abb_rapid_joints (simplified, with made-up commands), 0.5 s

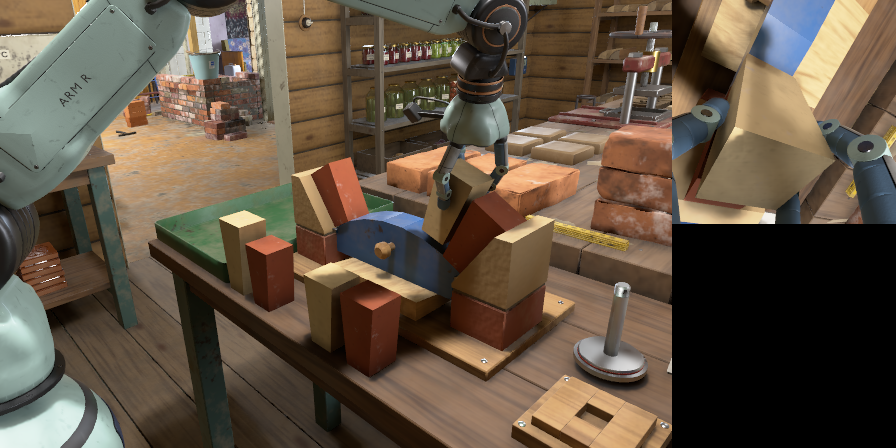R joints 32 33 66 21 68 -30, 553 -265 204, 20 17 -97, 97 -16 17, 47, tips 0 -53 147, 16 14 149, -15 14 149. Torso joints 236. Base. Camera -146 -616 454, 69 62 -37, 65 -76 -4
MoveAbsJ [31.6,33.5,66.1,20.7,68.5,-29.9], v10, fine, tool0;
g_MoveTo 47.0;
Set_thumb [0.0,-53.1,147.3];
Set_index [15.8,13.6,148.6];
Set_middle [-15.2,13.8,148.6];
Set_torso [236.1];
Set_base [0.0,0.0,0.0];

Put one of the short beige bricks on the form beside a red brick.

MoveAbsJ [32.2,33.9,68.4,22.3,65.9,-31.6], v40, fine, tool0;
g_MoveTo 31.9;
Set_thumb [0.0,-22.6,141.6];
Set_index [4.2,-3.7,139.6];
Set_middle [-4.2,-2.6,141.5];
